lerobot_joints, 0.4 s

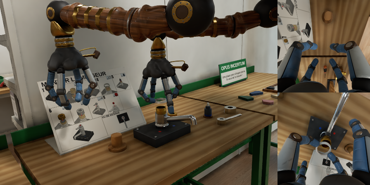R joints 15 11 -60 85 9 -91 -16, 499 48 145, 0 -1 -100, 50 87 -1, 45, tips 0 -33 162, 116 0 177, 0 32 163, -116 0 177. L joints 13 9 4 92 -1 -101 23, 589 387 219, 0 0 -100, -77 -64 0, 65, tips 0 43 179, 43 0 178, 0 -42 179, -43 0 179. Torso joints 721. Base. Camera -145 758 427, 72 -66 -24, -69 -72 -7
{"right_j1.pos": 15.4, "right_j2.pos": 11.4, "right_j3.pos": -60.2, "right_j4.pos": 85.1, "right_j5.pos": 9.3, "right_j6.pos": -90.9, "right_j7.pos": -15.7, "right_grip.pos": 23, "right_thumb_x.pos": 0.0, "right_thumb_y.pos": -32.7, "right_thumb_z.pos": 162.5, "right_index_x.pos": 115.6, "right_index_y.pos": -0.1, "right_index_z.pos": 177.3, "right_middle_x.pos": 0.2, "right_middle_y.pos": 32.2, "right_middle_z.pos": 162.8, "right_ring_x.pos": -115.6, "right_ring_y.pos": -0.1, "right_ring_z.pos": 176.7, "left_j1.pos": 12.9, "left_j2.pos": 9.4, "left_j3.pos": 3.6, "left_j4.pos": 91.9, "left_j5.pos": -0.6, "left_j6.pos": -101.3, "left_j7.pos": 23.1, "left_grip.pos": 33, "left_thumb_x.pos": 0.0, "left_thumb_y.pos": 42.6, "left_thumb_z.pos": 179.2, "left_index_x.pos": 42.9, "left_index_y.pos": 0.4, "left_index_z.pos": 178.5, "left_middle_x.pos": 0.1, "left_middle_y.pos": -42.4, "left_middle_z.pos": 178.9, "left_ring_x.pos": -43.1, "left_ring_y.pos": 0.2, "left_ring_z.pos": 178.8, "t1.pos": 720.7, "forward.pos": 0.0, "left.pos": 0.0, "turn_left.pos": 0.0}

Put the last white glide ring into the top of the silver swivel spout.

{"right_j1.pos": 14.3, "right_j2.pos": 11.6, "right_j3.pos": -60.3, "right_j4.pos": 84.1, "right_j5.pos": 9.9, "right_j6.pos": -89.7, "right_j7.pos": -14.8, "right_grip.pos": 16, "right_thumb_x.pos": 0.0, "right_thumb_y.pos": -28.7, "right_thumb_z.pos": 160.2, "right_index_x.pos": 115.3, "right_index_y.pos": -0.1, "right_index_z.pos": 177.4, "right_middle_x.pos": 0.1, "right_middle_y.pos": 25.3, "right_middle_z.pos": 159.5, "right_ring_x.pos": -115.7, "right_ring_y.pos": -0.1, "right_ring_z.pos": 176.7, "left_j1.pos": 12.9, "left_j2.pos": 9.4, "left_j3.pos": 3.6, "left_j4.pos": 91.9, "left_j5.pos": -0.6, "left_j6.pos": -101.3, "left_j7.pos": 23.1, "left_grip.pos": 33, "left_thumb_x.pos": 0.0, "left_thumb_y.pos": 42.6, "left_thumb_z.pos": 179.2, "left_index_x.pos": 43.0, "left_index_y.pos": 0.4, "left_index_z.pos": 178.4, "left_middle_x.pos": 0.2, "left_middle_y.pos": -42.6, "left_middle_z.pos": 178.9, "left_ring_x.pos": -43.2, "left_ring_y.pos": -0.3, "left_ring_z.pos": 178.9, "t1.pos": 720.7, "forward.pos": 0.0, "left.pos": 0.0, "turn_left.pos": 0.0}
